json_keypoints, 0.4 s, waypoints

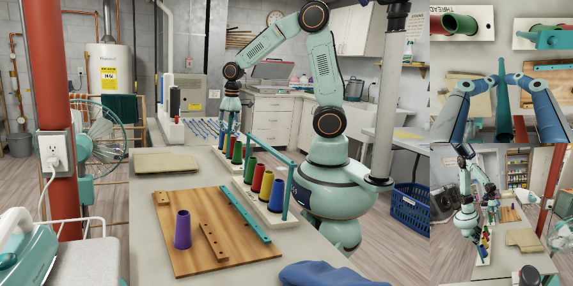R 304 -210 220, 1 0 -100, 48 88 1, 9, tips 0 -11 146, 12 7 146, -10 6 146. Base. Camera 683 919 525, -26 -92 -29, -97 25 5
{"arm": {"points": [303.6, -211.0, 340.0, 297.4, -223.2, 219.9, 311.3, -197.8, 220.1], "thumb": [0.0, -11.2, 145.6], "index": [12.4, 7.1, 145.6], "middle": [-10.2, 6.0, 146.0]}, "base": [0.0, 0.0, 0.000]}

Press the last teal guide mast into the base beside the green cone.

{"arm": {"points": [226.3, -249.5, 314.1, 221.3, -258.1, 194.1, 231.1, -240.7, 194.1], "thumb": [0.0, 2.8, 137.8], "index": [-5.8, -3.1, 134.2], "middle": [8.2, -4.5, 133.6]}, "base": [-0.3, 0.1, 0.000]}
